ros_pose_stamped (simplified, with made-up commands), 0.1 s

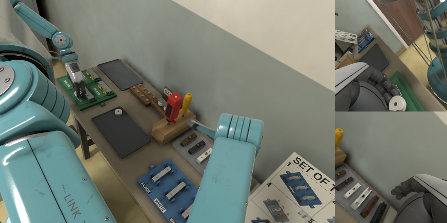R 405 -441 264, 0 0 -100, 100 0 0, 96, tips 15 -12 123, 21 106 124, 4 106 125. L 298 229 36, 0 -1 -100, 0 100 -1, 25, tips 15 -26 125, 24 -65 126, 6 -65 125. Base. Camera 42 -502 706, 56 44 -71, 73 -66 17
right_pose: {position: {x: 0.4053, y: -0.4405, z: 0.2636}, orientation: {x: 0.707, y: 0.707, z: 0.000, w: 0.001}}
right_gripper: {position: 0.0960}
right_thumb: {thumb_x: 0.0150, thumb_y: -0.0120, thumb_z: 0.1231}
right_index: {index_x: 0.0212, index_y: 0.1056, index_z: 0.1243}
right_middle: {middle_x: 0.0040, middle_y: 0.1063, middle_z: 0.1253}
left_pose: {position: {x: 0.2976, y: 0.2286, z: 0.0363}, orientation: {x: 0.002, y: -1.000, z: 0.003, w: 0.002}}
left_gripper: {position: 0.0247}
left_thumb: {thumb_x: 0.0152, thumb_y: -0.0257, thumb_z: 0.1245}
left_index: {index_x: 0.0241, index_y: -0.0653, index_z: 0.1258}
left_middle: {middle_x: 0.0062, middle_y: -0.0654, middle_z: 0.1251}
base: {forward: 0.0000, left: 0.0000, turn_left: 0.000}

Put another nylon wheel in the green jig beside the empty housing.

left_pose: {position: {x: 0.2987, y: 0.2289, z: 0.0333}, orientation: {x: 0.002, y: -1.000, z: -0.002, w: -0.002}}
left_gripper: {position: 0.0255}
left_thumb: {thumb_x: 0.0152, thumb_y: -0.0247, thumb_z: 0.1245}
left_index: {index_x: 0.0241, index_y: -0.0663, index_z: 0.1258}
left_middle: {middle_x: 0.0061, middle_y: -0.0664, middle_z: 0.1251}
